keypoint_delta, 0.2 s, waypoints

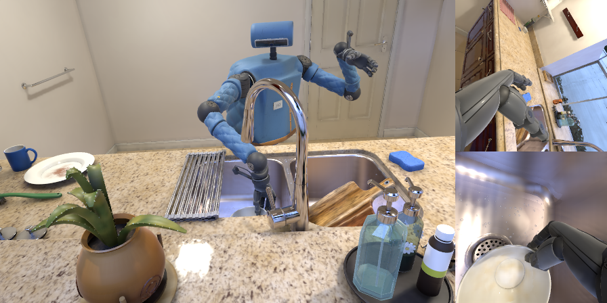R 62 729 910, -23 84 -49, 54 53 65, 0, tips 17 41 122, 24 54 126, 6 53 125, -13 49 119. L 565 280 1344, -40 3 -91, -85 -38 36, 96, tips 17 13 122, 29 -106 124, 6 -107 125, -18 -107 121. Camera 792, -4 44 90, 100 8 0

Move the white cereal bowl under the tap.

R502510509499500499499501499t505531483i498473486m500488493r500499500 L500500500
